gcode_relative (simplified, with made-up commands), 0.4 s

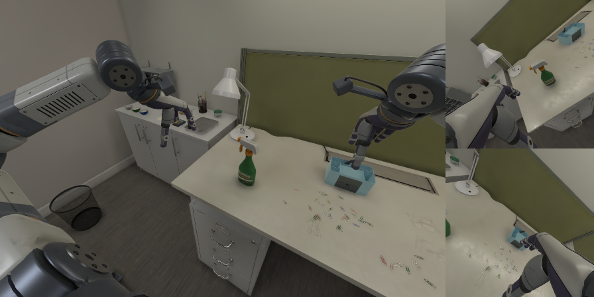R 597 -59 1087, 0 0 -100, 100 0 0, 96, tips 15 -12 123, 21 106 124, 4 106 125, -13 107 122, -28 104 102. L 430 384 1087, 0 0 -100, -100 0 0, 96, tips 15 12 123, 23 -105 124, 6 -106 125, -10 -39 69, -21 -38 61. Base. Head 31 35. Camera 125 46 1338, 70 43 -57, 52 -85 0

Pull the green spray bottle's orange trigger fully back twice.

T1 G91 G1 X-12.8 Y-25.1 Z0.1
T2 G91 G1 X17.8 Y-10.7 Z-16.2 A-6.0 B-5.1 C6.8 S79.0
T2 M100 (thumb) 0.1 -12.8 1.1
T2 M100 (index) 0.9 11.1 1.0
T2 M100 (middle) 0.0 11.8 0.0
